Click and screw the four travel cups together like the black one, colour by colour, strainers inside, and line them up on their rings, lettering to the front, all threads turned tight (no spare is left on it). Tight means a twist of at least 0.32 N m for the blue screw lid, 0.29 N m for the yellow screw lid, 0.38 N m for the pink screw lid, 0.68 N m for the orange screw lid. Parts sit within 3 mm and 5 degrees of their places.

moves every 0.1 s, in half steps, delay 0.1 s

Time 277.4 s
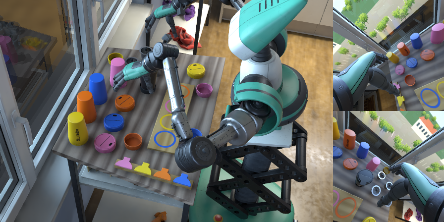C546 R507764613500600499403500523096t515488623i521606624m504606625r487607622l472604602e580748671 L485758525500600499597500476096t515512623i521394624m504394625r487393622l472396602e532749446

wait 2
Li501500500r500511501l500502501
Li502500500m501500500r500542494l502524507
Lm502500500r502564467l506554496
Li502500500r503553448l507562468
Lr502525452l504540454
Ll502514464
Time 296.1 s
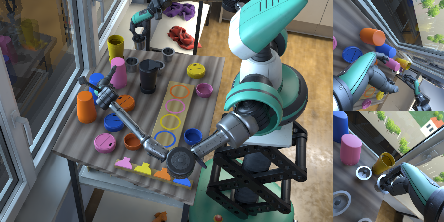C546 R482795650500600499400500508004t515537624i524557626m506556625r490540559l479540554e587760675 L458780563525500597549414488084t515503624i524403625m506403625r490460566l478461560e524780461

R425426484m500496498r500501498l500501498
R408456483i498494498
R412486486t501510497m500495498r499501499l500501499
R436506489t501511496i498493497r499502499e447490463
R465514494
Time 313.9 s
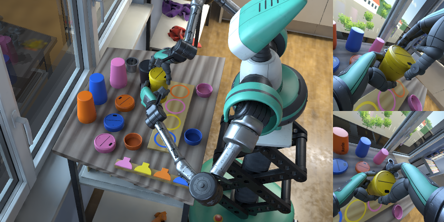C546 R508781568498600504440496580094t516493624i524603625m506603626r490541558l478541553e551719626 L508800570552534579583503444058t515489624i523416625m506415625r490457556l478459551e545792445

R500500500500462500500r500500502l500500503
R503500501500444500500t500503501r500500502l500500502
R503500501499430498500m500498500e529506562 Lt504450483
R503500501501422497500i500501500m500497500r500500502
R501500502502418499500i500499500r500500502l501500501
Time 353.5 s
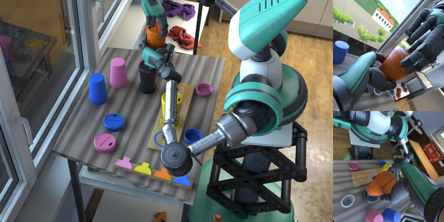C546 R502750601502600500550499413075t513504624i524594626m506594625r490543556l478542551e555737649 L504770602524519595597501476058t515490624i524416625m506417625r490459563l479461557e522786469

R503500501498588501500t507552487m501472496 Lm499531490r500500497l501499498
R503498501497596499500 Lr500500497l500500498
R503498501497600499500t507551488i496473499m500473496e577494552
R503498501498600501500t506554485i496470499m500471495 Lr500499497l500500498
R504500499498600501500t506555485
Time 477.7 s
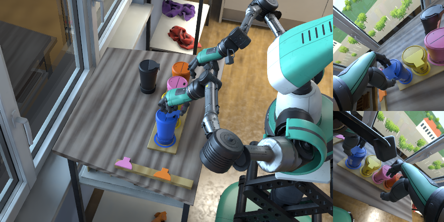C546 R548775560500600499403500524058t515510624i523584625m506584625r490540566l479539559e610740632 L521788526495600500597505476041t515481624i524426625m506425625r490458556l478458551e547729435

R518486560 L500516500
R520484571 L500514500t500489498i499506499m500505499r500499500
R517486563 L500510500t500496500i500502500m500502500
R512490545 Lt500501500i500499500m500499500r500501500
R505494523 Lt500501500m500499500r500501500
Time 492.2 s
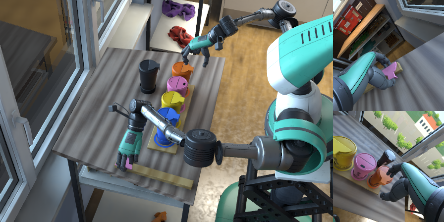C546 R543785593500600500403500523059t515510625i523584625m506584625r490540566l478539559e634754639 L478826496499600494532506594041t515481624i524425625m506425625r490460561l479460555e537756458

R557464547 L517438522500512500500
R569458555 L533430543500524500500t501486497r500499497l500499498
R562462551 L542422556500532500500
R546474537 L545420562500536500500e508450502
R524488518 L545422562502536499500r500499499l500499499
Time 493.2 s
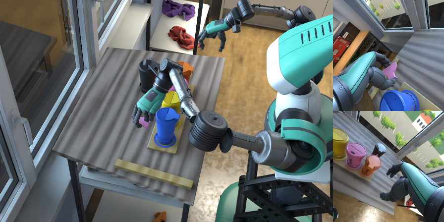C546 R559775607499600500403499524059t515510625i523584625m506584625r490540566l478539559e655758637 L495791520497600496573505568041t515481624i524425625m506425625r490458557l478458551e541734459

L564480587500548500500
L565488589502550499500
L567500588500552500500
L567500588500552500500
L565500589500552500500
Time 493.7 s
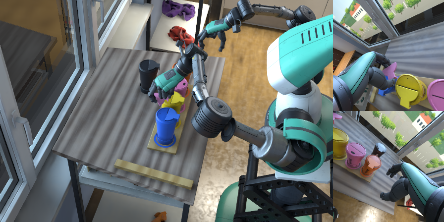C546 R559775607499600500403499524059t515510625i523584625m506584625r490540566l478539559e655758637 L511785543495600497595505530041t515481624i524425625m506425625r490458556l478458551e543730467

L565500589502552499500
L564500587503550501500
L562502581503548501500
L546512560500536500500
L528520536500522500500
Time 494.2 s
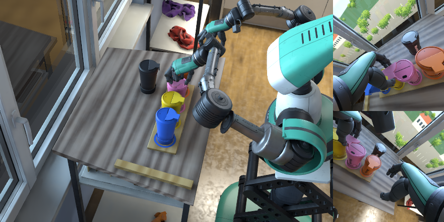C546 R559775607499600500403499524059t515510625i523584625m506584625r490540566l478539559e655758637 L528785566494600499599506485041t515481624i524425625m506425625r490458556l478458551e545731477

L510516515e502502506
L502506503
L499500498502500499500
hold
hold
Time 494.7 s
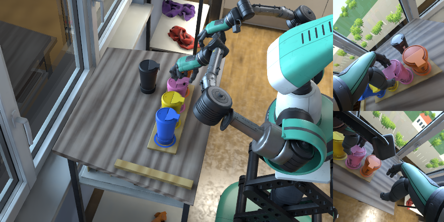C546 R559775607499600500403499524059t515510625i523584625m506584625r490540566l478539559e655758637 L531788571494600500597505475041t515481624i524425625m506425625r490458556l478458551e545732480

R515494512t500497499i500503500m500503500 L502506499
R532488524t500495499i500506500m500506500 L503512498
R552482540t500495500e553524482 L505516497
R567476552e562532474 L503514498t501489499i500506499m500505499r500499500
R575474556e561534470 L502510499t500496500i500502500m500502500
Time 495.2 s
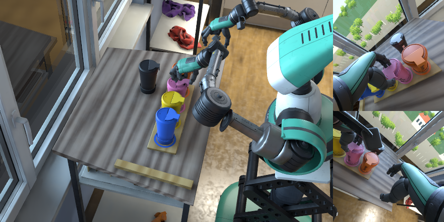C546 R565773611499600500403499524068t515506624i523588625m506589625r490540566l478539559e662760634 L532791571495600500597505475041t515481624i524425625m506425625r490458556l478458551e545733480

R571476554 L500504500t500501500i500499500m500499500r500501500
R556482542 L500502500t500501500i500498500r500501500
R538486530 Lt500502500i500498500m500498500
R519492514 Lt500502500i500497500m500497500
L500496500t500505500i500495500m500494500r500500501l500501501
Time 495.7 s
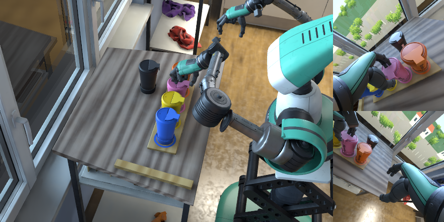C546 R581768624499600500403499524070t515504625i523589625m506590625r490540566l478539559e675767628 L532792571495600500597505475045t515484624i524423626m507423626r490458556l478458551e544734480

L509486496499500496500t500506500i500494500m500494500r500502503
L520478494498500489500r500501506l500501504
L531484492
L535496492499500496500r500500503l501501506
L524504494r500500502
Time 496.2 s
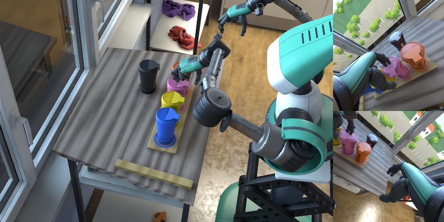C546 R581767625499600500403499524070t515504625i523589625m506590625r490540566l478539559e675767627 L536789570499600500597500475057t514490624i524417626m507417626r490460561l478460554e545733480

R500500500 Lr500500502l501501504
Lr500500502
Lr500500502
Lr500500502
L502510499
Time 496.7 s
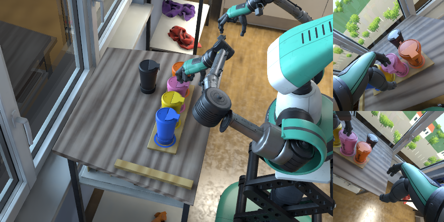C546 R581767625499600500403499524070t515504625i523589625m506590625r490540566l478539559e675767627 L539790569500600499597500475058t515490624i524417626m507417626r490460565l479461559e545733479

L502520499
L501526497
L501530497
L501528497i499499500
Lm500499501
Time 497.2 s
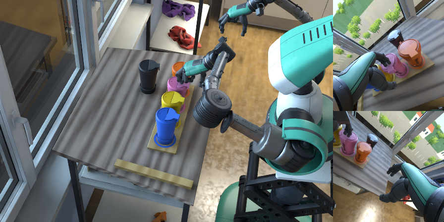C546 R582767624499600500403499524070t515504625i523589625m506590625r490540566l478539559e675767627 L539791569497600501597503475058t515490624i524417625m507417624r490460566l479461559e544734479

hold
hold
L499506498m500499502
L499484496t500502500i499496501m500496502
L498458482t500506500i499493501m500492502
L498436461497500495500i500494500m500493500
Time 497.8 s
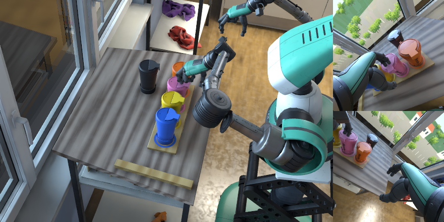C546 R581767625499600500403499524070t515504625i523589625m506590625r490540566l478539559e675767627 L539789569499600500597501475061t515491624i523414626m506415626r490460566l479461559e544733478

L501430435i501498500m500497499e498468439
L501434421498500497500e500468426
L500440419498500497500
L499446425497500495500
L501456440
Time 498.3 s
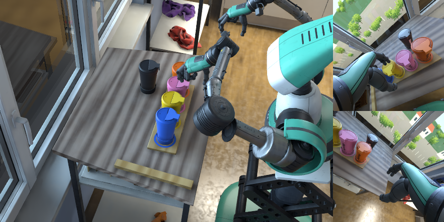C546 R582767625499600500403499524070t515504625i523589625m506590625r490540566l478539559e675768628 L539774553501600499597498475070t514496624i524411626m506410625r490460566l479461559e544727463

L500468457
L500484478
L500494493
hold
hold
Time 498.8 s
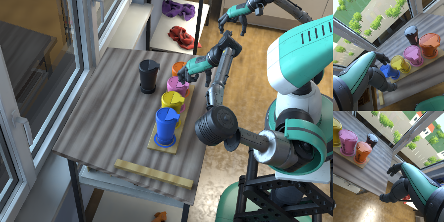C546 R581767625499600500403499524070t515504625i523589625m506590625r490540566l478539559e675768628 L539767543503600498597497475070t514496624i524411626m506410625r490460566l479461559e545726454

L483514489500514500500t501503500i500496500m500497500
L463528476500528500500t501509500i500491500m500491500
L440546463501544502500t500514499i500486499m500486500
L426556453503556501500e495566401
L421562449503562501500e506568399
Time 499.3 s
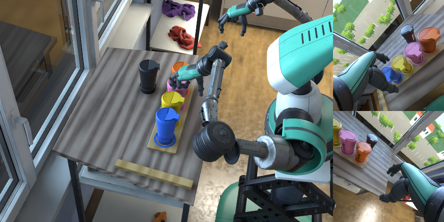C546 R582767625499600500403499524070t515504625i523589625m506590625r490540566l478539559e675768628 L531774538502600497588497453092t515507624i524399625m506400626r490460566l479461559e543732445

L425560451504562502500
L439548461504550502500
L455534472501536502500
L477516486501518502500
L492506495501506502500
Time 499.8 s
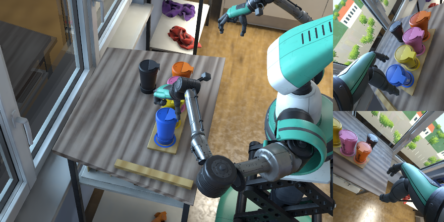C546 R581767625499600500403499524070t515504625i523589625m506590625r490540566l478539559e675767627 L515786528500600499560499420096t515510623i524396625m506396625r490460566l479461559e545747426

hold
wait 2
L500498500
hold
L501496502
hold
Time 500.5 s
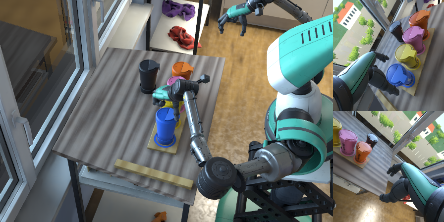C546 R581767625499600500403499524070t515504625i523589625m506590625r490540566l478539559e675767628 L514786528500600499559499419096t515510623i524396625m506396625r490460566l479461559e545748425

hold
hold
L502522499
L501544497500502500500t500494501i500504501m500503500
L499552498t500489501i500510501m500508500
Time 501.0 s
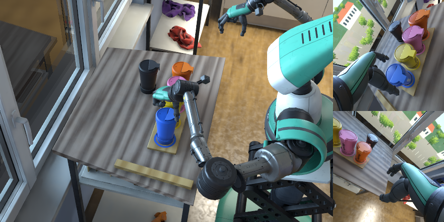C546 R582767625499600500403499524070t515504625i523589625m506590625r490540566l478539559e675767628 L515789528500600499559499419096t515510623i524396625m506396625r490460566l479461559e545748425

L500546500t500486501i500513500m500512500
L502528499t500488500i500511500m500512500
L502510499t500499500i500498500m500512500
Lt501490501i499505501m500504500
Lt502466498i498518501m500514499r500500498l500500498
L500502500t504443488i498529498m500524496r500500497l501500497
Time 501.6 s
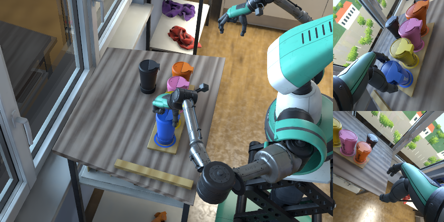C546 R582767625499600500403499524070t515504625i523589625m506590625r490540566l478539559e675767628 L515796528500600499558500419079t515501624i524406626m506408625r490460566l479461559e545752424

L500498500t505438483i498532497m499530494
L500478500502498499500i498533497r500500497l501499497
L499456498502496499500m499531493r500500497e503476501
L498444497500496500500t505440482i497533496l500500498
L499448496498496501500r500500497l500500498
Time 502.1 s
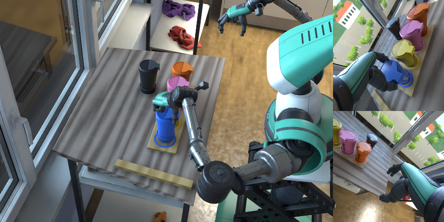C546 R581767625499600500403499524070t515504625i523589625m506590625r490540566l478539559e675767628 L515793528500600500559500420074t515497625i525407626m506407625r490460561l479460555e545751424

L502466499500496500500
Lr500499497l500499498
hold
hold
Lr500499499l500499499
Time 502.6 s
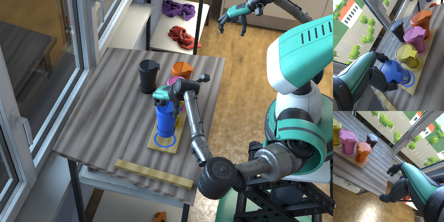C546 R581767625499600500403499524070t515504625i523589625m506590625r490540566l478539559e675768628 L515786527500600499561499421074t515497625i524407625m505407625r490459558l479460552e546747425

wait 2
L502514499498502501500r499499499l500499499
L502532499497504502500
L502542499497504502500
L502540499
L502530499
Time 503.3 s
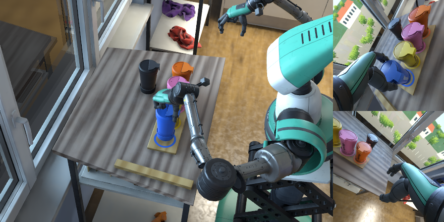C546 R581767625499600500403499524070t515504625i523589625m506590625r490540566l478539559e675768628 L515791527499600498560498420074t515497625i524407625m505407625r490458556l478458551e545750425

L500518500
L500508500t503440483m501531494r500499499
L500504500t502453491i498525499m501524496
Lt500483500i499509501m500508500r500499500
L502502499t501500500i500499500m499500500r500501500
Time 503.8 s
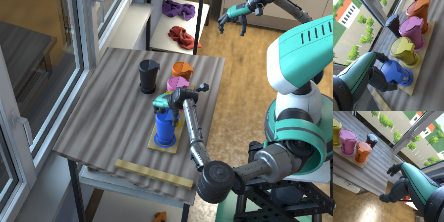C546 R581767625499600500403499524070t515504625i523589625m506590625r490540566l478539559e675768628 L515796527499600498560498420074t514497625i524407625m506407625r490457556l478458551e545752424

Lt501501500i500498500m499499500
Lt501501500i500498500m499498500
Lt501501500i500498500m500498500
Lt501504499i499495500m500495500r500500502l500501501
Lt501511499i499491499m501490500r500501504l501503503
L500496500t500511499m501490500r500501507l501503506
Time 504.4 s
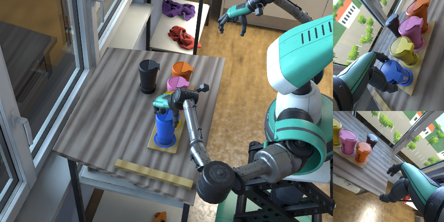C546 R581767625499600500403499524070t515504625i523589625m506590625r490540566l478539559e675768628 L515797527499600498560499420083t515501624i524402625m505403625r490458556l478458551e545752424

L500480500t500506500i500495499r500501506l501501504
L500462500i500499500m501499500l500500502
L500454500t500498501i500501501m500502500r500501503l500500502e502476503
L500458500i500503501m500504500r500500502
L500474500i500503501r500500502
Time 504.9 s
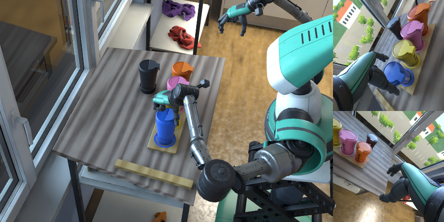C546 R581767625499600500403499524070t515504625i523589625m506590625r490540566l478539559e675767628 L515791527499600498560499420096t515510624i524395624m506394625r490460564l478461556e545749425

Ll501500502
L500498500r500500501
hold
L502496496t500497500i500502500m500503500l500500501
L508488483t500492500i500508500m500508500
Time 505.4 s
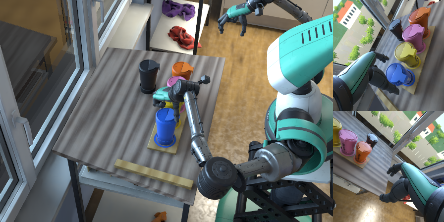C546 R581767625499600500403499524070t515504625i523589625m506590625r490540566l478539559e675767627 L515787527499600497560498420096t515509624i524397625m506397625r490460566l479461559e546748425

L516474463t500487500i500511500m500512500
L526458440t500496500i500503500m500501500
L534448423502500499500t500484501i500507501m500508500r500500499l500500499
L535444415t500498500i500501500m500502500r500500501l501500500
L535446418502502499500i500503500m500505500r500500501
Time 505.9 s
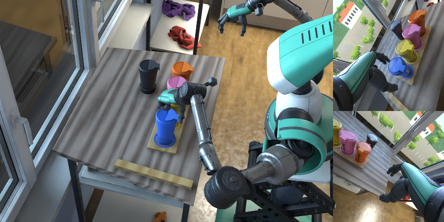C546 R581767625499600500403499524070t515504625i523589625m506590625r490540566l478539559e675767627 L520780516499600498560499420077t515498625i524406626m506405625r490460566l478461559e552747415

L528456434i500501499r500500501
L520468454t500492500i500502500m500505500r500500499
L511484476t501474497i499510500m500513498r500500497l500500498
Lt500501500i500501500m500499500r500500499l499500500
Li500499500m500496500l500500501
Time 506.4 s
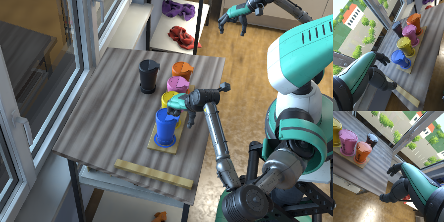C546 R582767625499600500403499524070t515504625i523589625m506590625r490540566l478539559e675767627 L526770501499600499559500419058t515487625i523412626m506415625r490460566l479461559e562748404

Lr500500501l500500501
Lr500500501
hold
L497504509t500506500i500494500m500495500
L489514527t500511500i500489500m500489500
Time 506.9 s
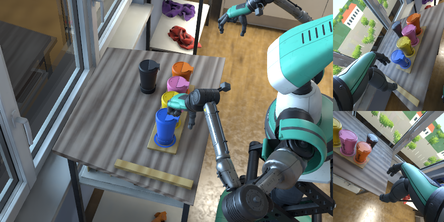C546 R581767625499600500403499524070t515504625i523589625m506590625r490540566l478539559e675767627 L526770501499600499559500419069t515495625i523411626m506411625r490460566l479461559e562747404

L477530549t500515499i500486499m500485500e467494533
L468544568502498499500m500489500e456494550
L464550581t500505499e449498562
L465552585e450502566
L468546576
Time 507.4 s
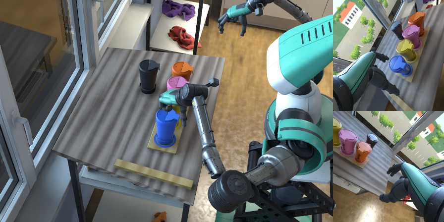C546 R581767625499600500403499524070t515504625i523589625m506590625r490540566l478539559e675768628 L519780516500600499560499420096t515510624i523396625m506396625r490460566l479461559e553747414

L475532557
L484522534
hold
L499502503
hold
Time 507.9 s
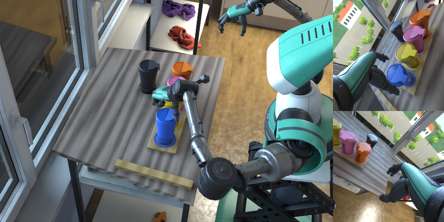C546 R581767625499600500403499524070t515504625i523589625m506590625r490540566l478539559e675768628 L514786527500600499560500420096t515510624i523396625m506396625r490460566l479461559e546748424

hold
L503520501
L504542502t500495501i500504501m500503500
L501552502t500489501i500510501m500508500
L500546500t500486500i500513500m500512500
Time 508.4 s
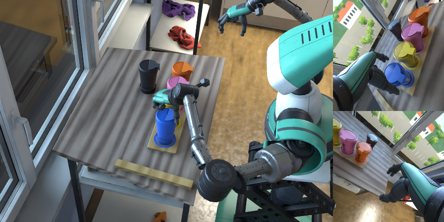C546 R582767625499600500403499524070t515504625i523589625m506590625r490540566l478539559e675768628 L515792527500600500560500420095t515508624i523398625m506397625r490460566l478461559e546749424

L500528500t500489500i500510500m500512500
Lt500503500i500501500m500512500
Lt500496500i500501500m501500500
Lt501472499i499512500m500509499r500500498l500500499
Lt503447491i499523499m500518497r500500497l501500497
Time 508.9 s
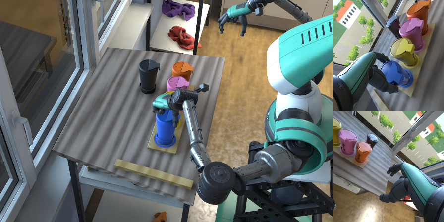C546 R582767625499600500403499524070t515504625i523589625m506590625r490540566l478539559e675768628 L515797527500600500560500420079t515502624i523407626m506408625r490460566l478461559e545752424

L502496499t505437482i498533497m499530494
L502476499500498500500r500500497
L500456500t505439481i497535496m499532493r500500497l501499497
L500444500500498500500e502472503
L500448500500498500500r500500497
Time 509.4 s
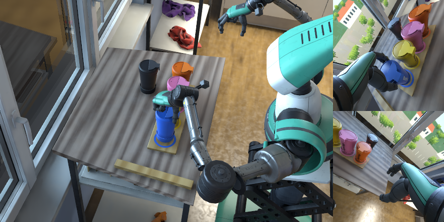C546 R581767625499600500403499524070t515504625i523589625m506590625r490540566l478539559e675768628 L515790527500600499561500420074t515497625i524407625m505407625r490460561l479460555e546749424

L500466500500498500500r500499497l500500498
Lt505442483i498533497m501530494l500500498
Lt504446486i498531498m501528495r500499497l500500498
L500498500t503448488i498529498m501527496l500499498
L500500500t503451489i498528498m500525496r499499498
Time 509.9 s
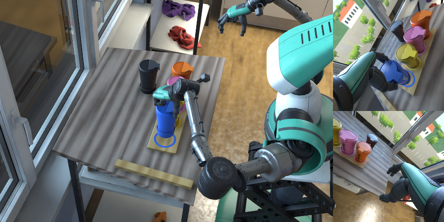C546 R581767625499600500403499524070t515504625i523589625m506590625r490540566l478539559e675768628 L515786527500600499561499421074t515497624i524407625m506407625r490459558l479460552e546747425

L502514499500502500500i498527498
L502532499500504500500t503452490r499498499l500499499
L501542497t504447487i497530498m500528495
L501542497501502502500t504443484i497532497m500530494
L502530499t504442483i497533497
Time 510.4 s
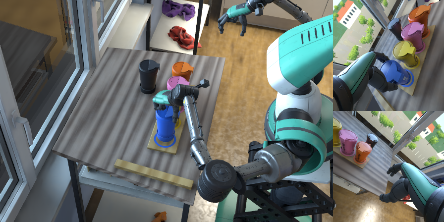C546 R581767625499600500403499524070t515504625i523589625m506590625r490540566l478539559e675768628 L515793527500600499560500420074t515497624i524407625m506407625r490457556l478458551e546750424

L503518501
L500508500
L500504500t503455492i497525499m500523497
Lt501484500i499508501m500508500
L500502500t500501500i500499500m500499500
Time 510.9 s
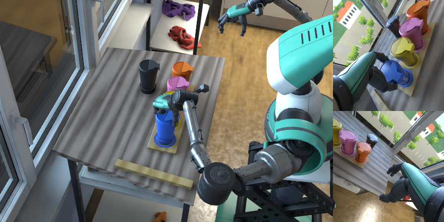C546 R581767625499600500403499524070t515504625i523589625m506590625r490540566l478539559e675768628 L515797527499600500560500420075t515497624i524407625m506407625r490457556l478458551e546752423

Lt500501500i500499500m500499500
Lt500501500i500498500m500498500
Lt500501500i500498500m500498500
Lt500504499i500495500m500495500r500501501l500501501
Lt500511499i499492500m500490500r500501502
L500496500t500511499i499491499r500502506l500501504
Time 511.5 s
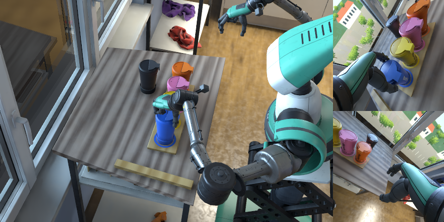C546 R581767625499600500403499524070t515504625i523589625m506590625r490540566l478539559e675768628 L515797527499600500560500420085t515502624i525401625m506402625r490458556l478459551e546752423

L500480500t500506500m500494500r500501504l501503505
L500462500i500499500r501503505l501501506
L502454499t500498501i500502501m500501500r501502503e502476503
L502458499i500503501m500503500r500501503l500499503
L502474499i500503501l500500502
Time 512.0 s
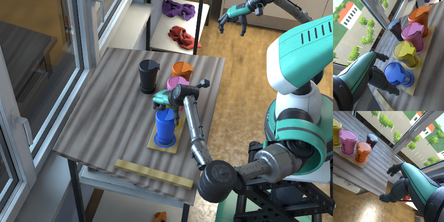C546 R581767625499600500403499524070t515504625i523589625m506590625r490540566l478539559e675768628 L515790527499600500560500420096t515510624i524395625m507395625r491461563l479461558e546750424

L500490500
Lm500501500r500499502
hold
hold
hold
L508488483t500494500i500503499m500506500
